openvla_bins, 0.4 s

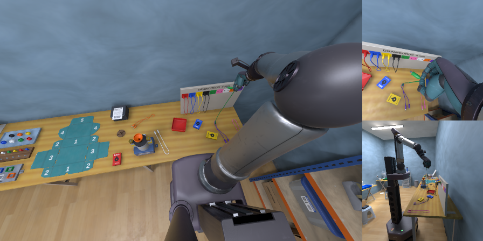R 293 -173 668, -17 58 80, 29 -74 60, 0, tips 18 37 106, 19 49 108, 7 45 62, -10 43 56, -22 42 50. Base. Camera 902, 0 -51 -86

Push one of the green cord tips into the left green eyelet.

76 148 84 88 114 153 1 130 136 119 130 122 119 128 128 128 128 128 128 128 128 128 128 128 128
